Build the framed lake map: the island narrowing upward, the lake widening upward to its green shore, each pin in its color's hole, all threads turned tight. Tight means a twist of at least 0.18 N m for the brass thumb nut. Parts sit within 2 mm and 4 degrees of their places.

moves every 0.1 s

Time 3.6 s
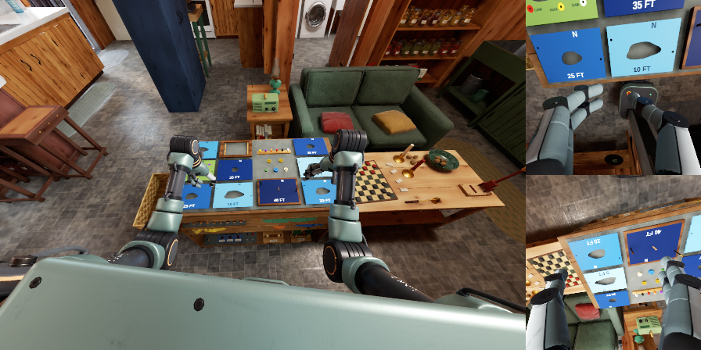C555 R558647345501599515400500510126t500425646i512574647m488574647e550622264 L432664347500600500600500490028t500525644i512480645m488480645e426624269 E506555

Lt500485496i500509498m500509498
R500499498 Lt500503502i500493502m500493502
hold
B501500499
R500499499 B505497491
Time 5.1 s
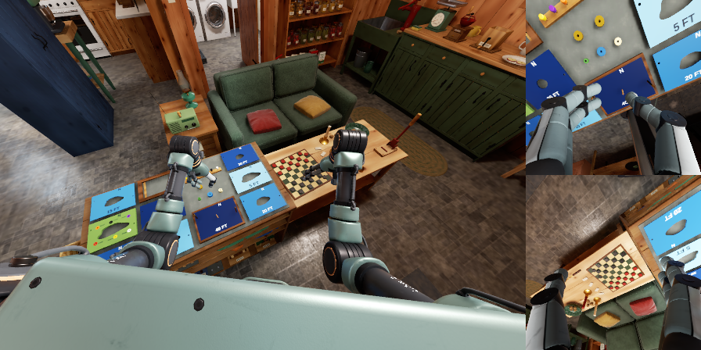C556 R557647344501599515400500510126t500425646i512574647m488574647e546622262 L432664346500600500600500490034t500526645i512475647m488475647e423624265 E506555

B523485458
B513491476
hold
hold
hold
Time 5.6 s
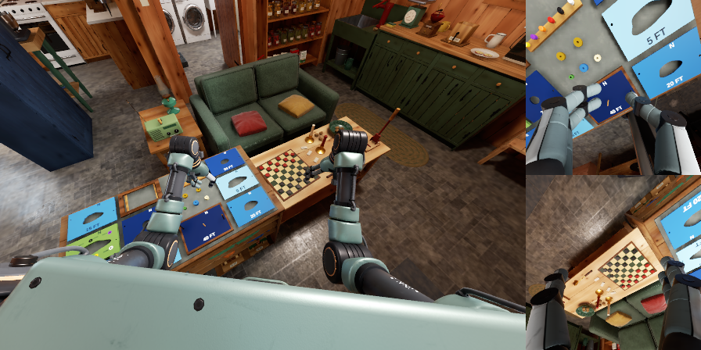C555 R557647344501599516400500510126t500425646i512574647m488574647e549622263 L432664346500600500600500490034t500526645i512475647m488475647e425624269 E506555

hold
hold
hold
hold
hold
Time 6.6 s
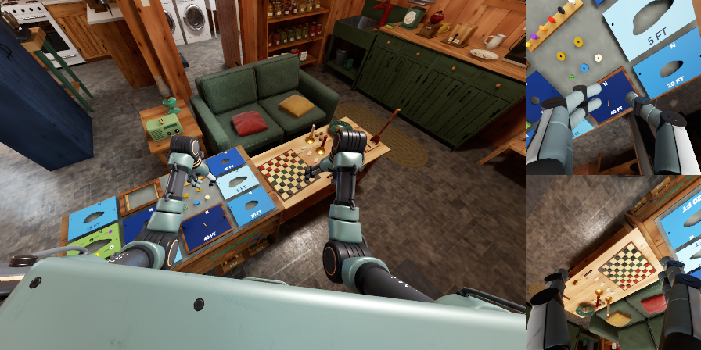C555 R558647345501599516400500510126t500425646i512574647m488574647e549622263 L432665347500600500600500490034t500526645i512475647m488475647e426624269 E506555

R501516499e501517501 L501515499e501517502
R500523498e500523501 L500522498e500523501
R500526499e500523499 L500526499e501523500
R500526499e500523499 L500527499e501523500
R500523499e501522500 L500523499e501522501
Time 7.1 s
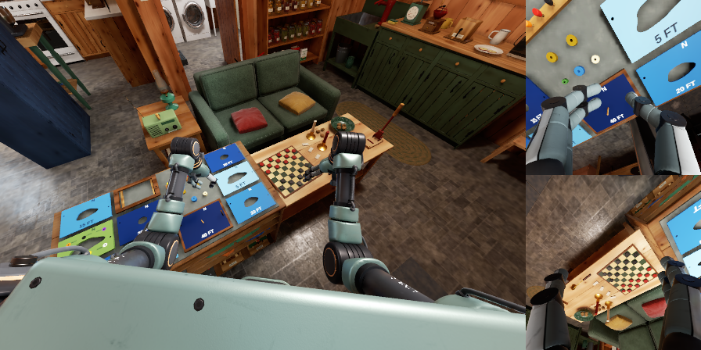C555 R558649345501599515400500510126t500425646i512574647m488574647e550621263 L432666347500600500600500490034t500526645i512475647m488475647e426623269 E506555

R501519499e501521501 L500519499e500521501
R500520499e501521501 L500520499e501521501
R500520499e500521501 L501520499e501521501
R500520499e500521501 L501520499e501521501
R501520499e501521502 L500519499e501521502
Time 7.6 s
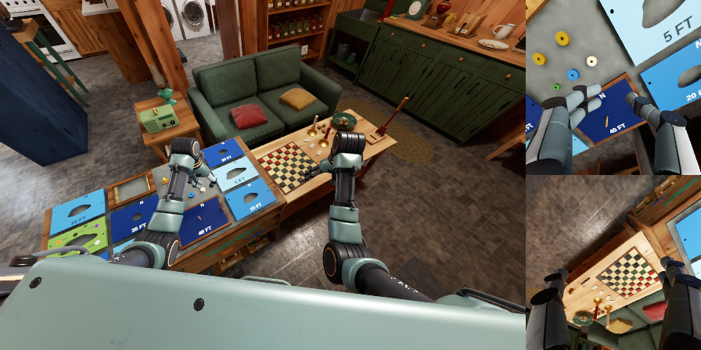C555 R558649345501599516400500510126t500425646i512574647m488574647e549621263 L432666347500600500600500490034t500526645i512475647m488475647e426623269 E506555

R501516499e501521503 L500516499e500521502
R500509499e500515504 L500509499e500515503
hold
hold
hold
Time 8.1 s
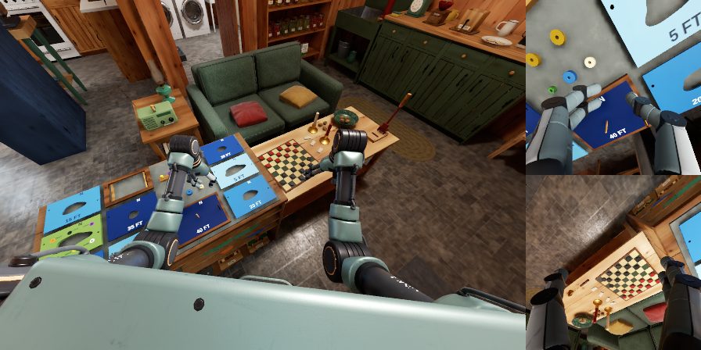C555 R558647345501599516400500510126t500425646i512574647m488574647e549622264 L432664347500600500600500490034t500526645i512475647m488475647e426624270 E506555

hold
hold
E509501
E532504
E564507
E588510
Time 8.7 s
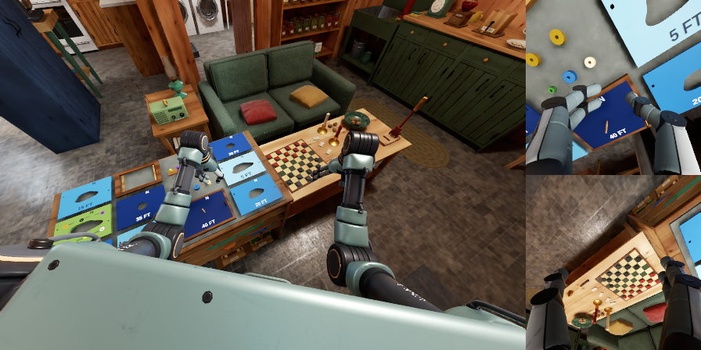C556 R569647339503599515402500519126t500425646i512574647m488574647e553622258 L444664353500600500598500481034t500526645i512475647m488475647e430624276 E512556

E593511
E574509
hold
hold
hold
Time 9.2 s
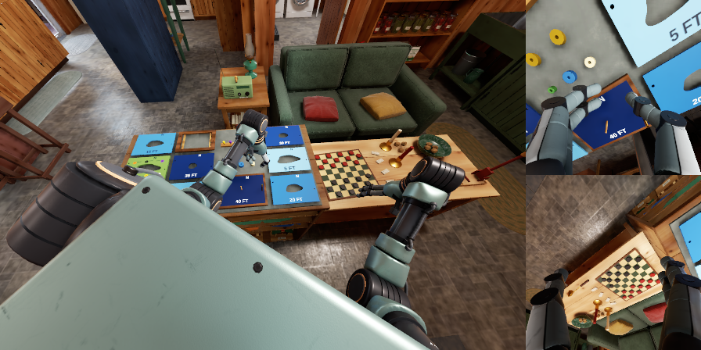C558 R602646308508599513414500552126t500425646i512574647m488574647e560621238 L490663364500600500586500448034t500526645i512475647m488475647e451623297 E532558

hold
hold
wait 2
L492503504
L483509509500501500500
L473516515500504500500
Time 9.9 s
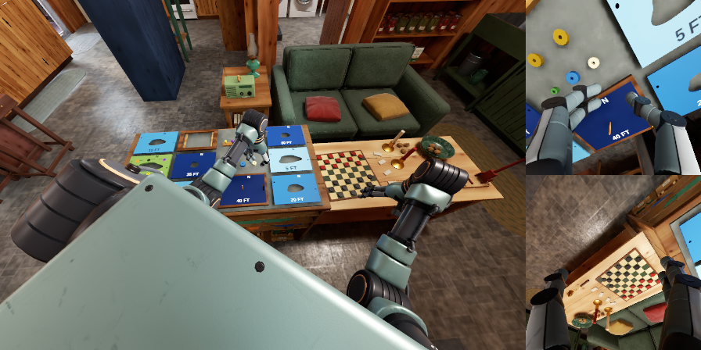C558 R603646307508599513415500552126t500425646i512574647m488574647e560621238 L488665366500600500585500447034t500526645i512475647m488475647e448622299 E532558

L468519518500508500500
L467519519500511500500
L470517516501511500500
L476514513501511499500
L481512509500511500500
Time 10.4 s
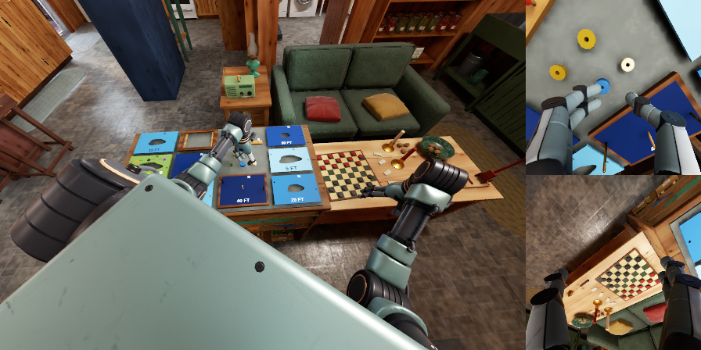C559 R603646307508599513415500552126t500425646i512574647m488574647e560621238 L473674375500600500575500433034t500526645i512475647m488475647e438619303 E532558

L490510505500507500500
L496509502
L499506500
hold
hold
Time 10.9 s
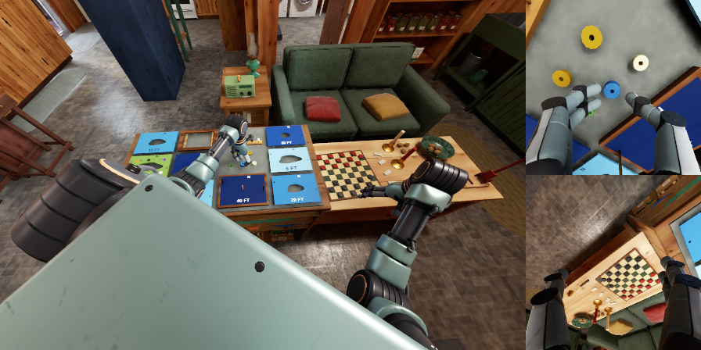C558 R603646307508599513415500552126t500425646i512574647m488574647e560621238 L470678376500600500570500429034t500526645i512475647m488475647e437618304 E532558

hold
hold
L501501499
L501505499
L501508499
L500509499
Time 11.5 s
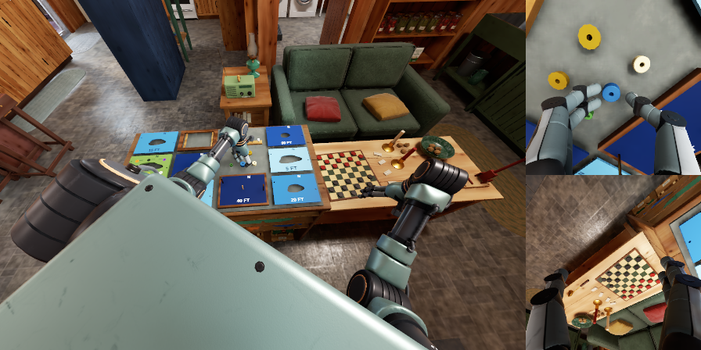C558 R603646307508599513415500552126t500425646i512574647m488574647e560621238 L470681376500600500570500429034t500526645i512475647m488475647e438619304 E532558

L500507499
L500505499
hold
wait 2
Lt500496500i500505500m500505500
hold
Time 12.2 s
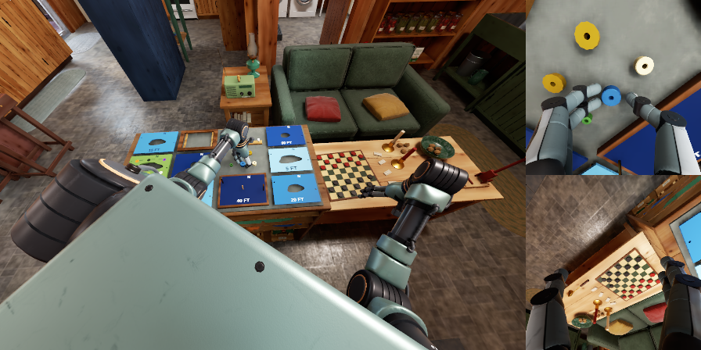C558 R603646307508599513415500552126t500425646i512574647m488574647e560621238 L470683376500600500570500429033t500525645i512475647m488475647e439619303 E532558

Lt500496500i500505500m500505500
Lt500496500i500505500m500505500
Lt500496500i500505500m500505500
Lt500496500i500505500m500505500
Lt500501500i500501500m500501500
Lt500497499i500502499m500502499
Lt500493498i500505498m500505498
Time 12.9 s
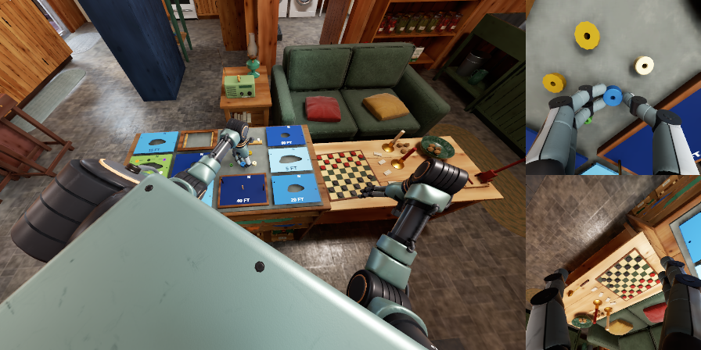C558 R603646307508599513415500552126t500425646i512574647m488574647e560621238 L470683376500600500570500429022t500521645i512482647m488482647e439619303 E532558

Lt500490497i500506498m500506498
Lt500491497i500506498m500506498
Li500507498m500507498
hold
hold
L500490499
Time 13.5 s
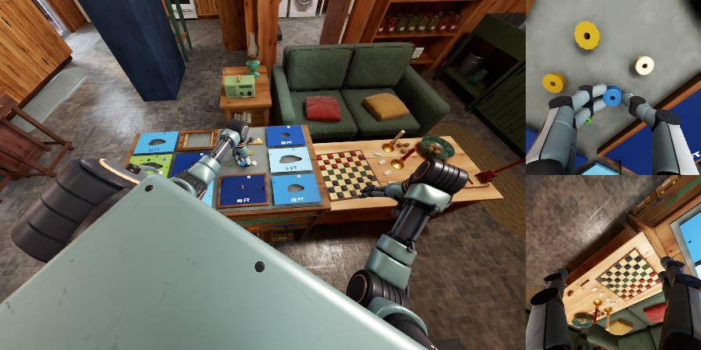C558 R603646307508599513415500552126t500425646i512574647m488574647e560621238 L470683376500600500570500429020t500519645i512483647m488483647e439619303 E532558

L500480499
L499468498
L499462494500501500500
L499469479500507500500
L498483461500514500500
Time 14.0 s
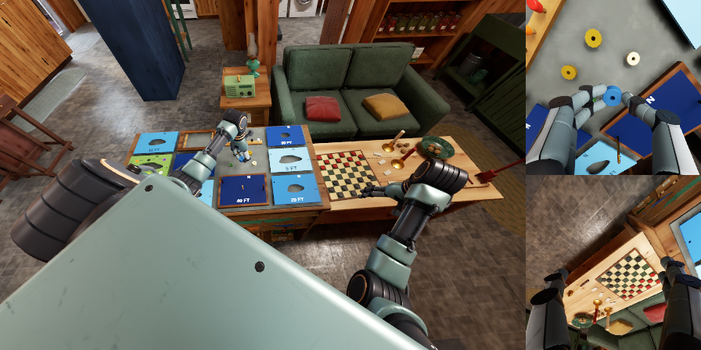C559 R603646307508599513415500552126t500425646i512574647m488574647e560621237 L470670374500600500568500427020t500519645i512483647m488483647e434618303 E532558

L497493450500523500500
L497497449500529500500
L498499452499532500500
L498500455499532500500
L498499463499526500500
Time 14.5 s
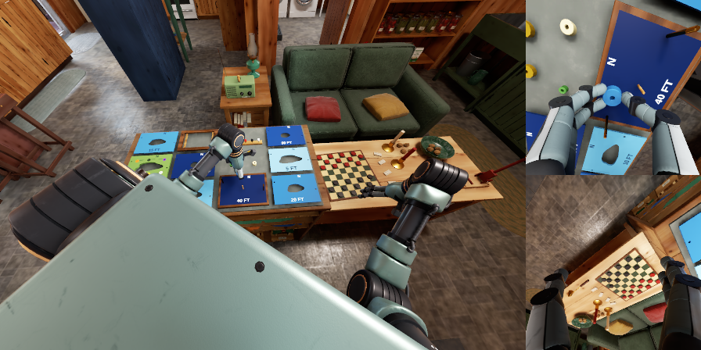C558 R603646307508599513415500552126t500425646i512574647m488574647e560621238 L469668350500600500526500403020t500519645i512483647m488483647e422622287 E532558

L498499468500520500500
L499501478500511500500
L500503486
L500502493
hold
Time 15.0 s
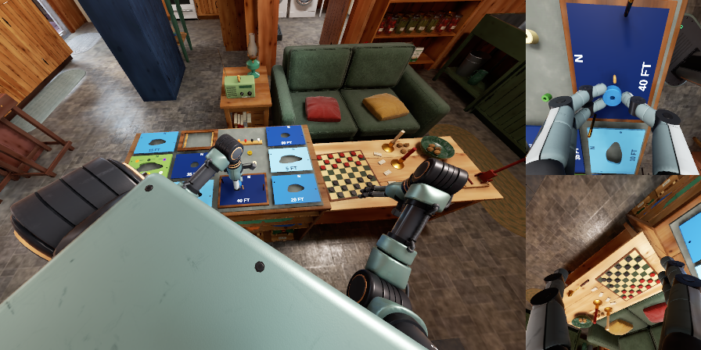C558 R603646307508599513415500552126t500425646i512574647m488574647e560621238 L469669340500600500507500400020t500519645i512483647m488483647e419623279 E532558

L500499499
hold
hold
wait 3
L508500498
L515502498
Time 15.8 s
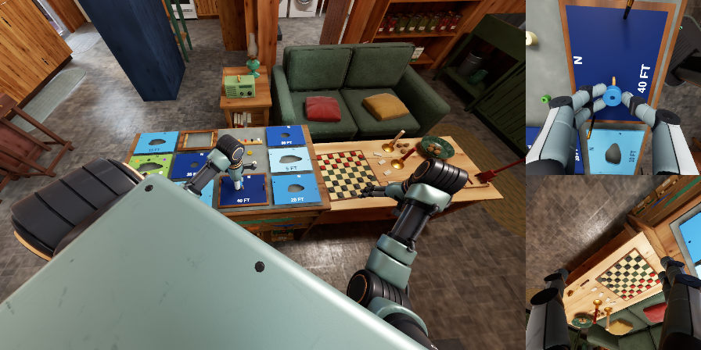C558 R603646307508599513415500552126t500425646i512574647m488574647e560621238 L471669339500600500508500400020t500519645i512483647m488483647e420624278 E532558

L513502498
L505502498
hold
L499502499
L499502499
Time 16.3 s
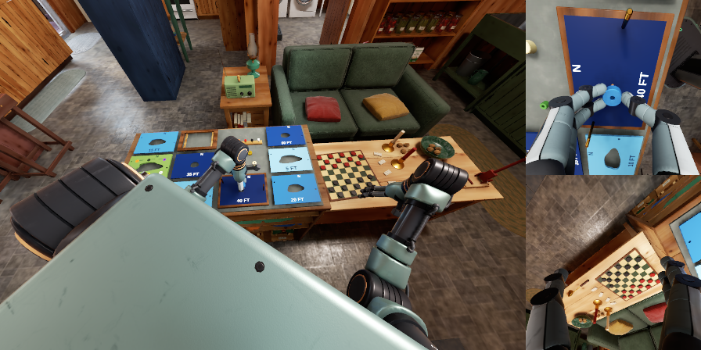C558 R603646307508599513415500552126t500425646i512574647m488574647e560621238 L473671339500600500508500400020t500519645i512483647m488483647e425626277 E532558

L500503499
L500501499
hold
hold
L500504499
L500510499
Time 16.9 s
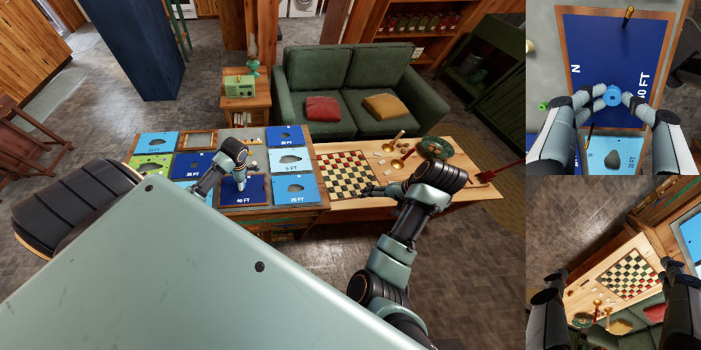C558 R603646307508599513415500552126t500425646i512574647m488574647e560621238 L473672339500600500508500400020t500519645i512483647m488483647e425626276 E532558

L500513499
L499513499
L500512499
L500511498t500494498i500505498m500505498
L500507498t500498499i500502499m500502499
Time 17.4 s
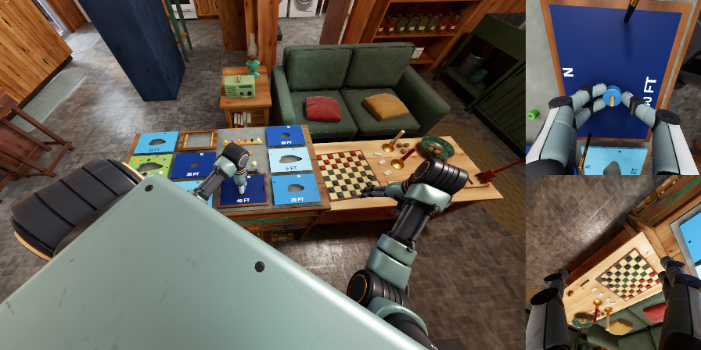C558 R603646307508599513415500552126t500425646i512574647m488574647e560621238 L473679339500600500508500400020t500519645i512483647m488483647e427627274 E532558

Lt500501500i500499500m500499500
Lt500502500i500498500m500498500
Lt500503500i500497500m500497500
Lt500505500i500496500m500496500
Lt500505500i500494500m500494500
